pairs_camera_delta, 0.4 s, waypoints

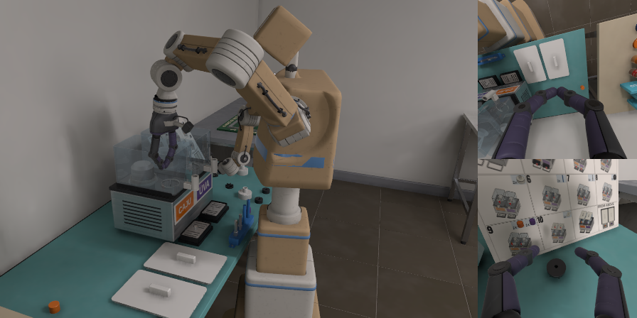R -209 61 1975, -71 10 70, 67 -25 70, 57, tips 0 -37 146, 0 37 146. L -199 13 1020, -11 91 41, -50 30 -81, 0, tips 0 6 145, 0 -7 146. Base. Camera 868, 3 -93 -37

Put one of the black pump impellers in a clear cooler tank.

R: position x=-5 y=+56 z=+22 rotation rx=+1.3 ry=+0.3 rz=+0.8 grip=-1 thumb thumb_x=+0 thumb_y=+0 thumb_z=+0 index index_x=+0 index_y=+0 index_z=+0 | L: position x=+0 y=+0 z=+0 grip=+1 thumb thumb_x=+0 thumb_y=-2 thumb_z=-1 index index_x=+0 index_y=+4 index_z=-1 | base forward=+0 left=+0 turn_left=+0.0
